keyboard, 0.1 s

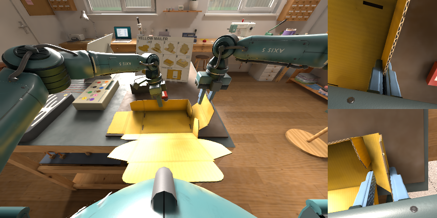R 172 287 371, -7 100 0, 100 7 3, 25. L -18 354 434, 18 98 -5, -2 5 100, 3. Base. Head 0 42. Camera 409, 0 67 75, 100 0 0

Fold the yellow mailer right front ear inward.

R> d6 r11 w1 j1 z3 L> x3
